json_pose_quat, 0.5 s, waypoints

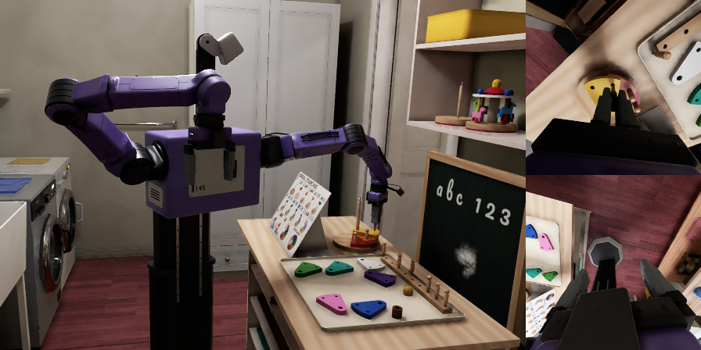R 386 -175 1259, 0 0 -100, 0 -100 0, 94. L 118 773 931, -1 -1 -100, 31 -95 1, 14. Base. Camera 1365 -740 1505, -79 58 -21, 59 81 3
{"right": {"position": [0.386, -0.175, 1.259], "rotation": [0.000, -1.000, -0.001, 0.000], "gripper": 0.094}, "left": {"position": [0.118, 0.773, 0.931], "rotation": [0.005, 0.988, 0.157, -0.005], "gripper": 0.014}, "base": [0.000, 0.000, 0.000]}

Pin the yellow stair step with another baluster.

{"left": {"position": [0.118, 0.773, 0.902], "rotation": [0.009, 0.987, 0.157, -0.007], "gripper": 0.000}}
